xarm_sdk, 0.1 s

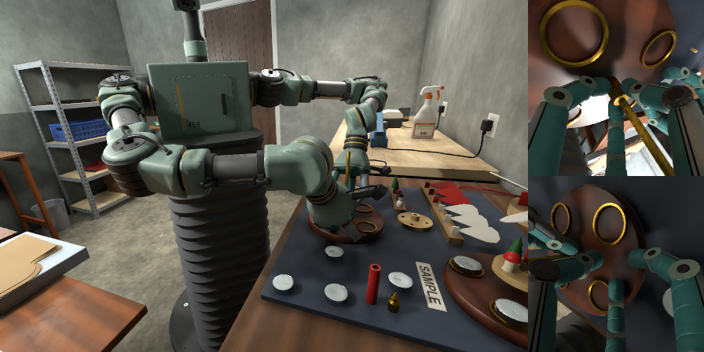R 452 235 53, -26 59 -77, 31 -70 -64, 30, tips 0 -23 146, 20 11 147, -19 12 147. L 388 284 56, 36 -40 -84, 93 26 27, 14, tips 0 14 146, 13 -8 146, -14 -8 146. Base. Camera 832 -74 352, -89 29 -35, 33 94 -6
right.set_servo_cartesian([452.0, 235.3, 52.9, -140.0, 0.0, 24.2])
right.set_gripper_position(180)
right.move_thumb(0.0, -23.0, 146.3)
right.move_index(20.4, 11.5, 146.7)
right.move_middle(-19.5, 11.7, 146.7)
left.set_servo_cartesian([387.9, 284.5, 55.5, 162.4, 27.8, 97.5])
left.set_gripper_position(85)
left.move_thumb(0.0, 14.3, 146.0)
left.move_index(12.6, -7.9, 146.4)
left.move_middle(-14.1, -7.9, 146.0)
base.move(0.0, 0.0, 0.0)

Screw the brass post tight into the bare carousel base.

right.set_servo_cartesian([451.5, 235.3, 47.4, -140.2, 0.0, 24.1])
right.set_gripper_position(251)
right.move_thumb(0.0, -23.1, 146.3)
right.move_index(24.9, 16.3, 148.6)
right.move_middle(-25.9, 21.6, 150.1)
left.set_servo_cartesian([389.2, 284.5, 56.1, 162.1, 28.2, 87.9])
left.set_gripper_position(3)
left.move_thumb(0.0, -5.1, 135.0)
left.move_index(-11.4, 7.1, 128.9)
left.move_middle(10.4, 6.1, 129.5)
base.move(0.1, 0.0, 0.0)
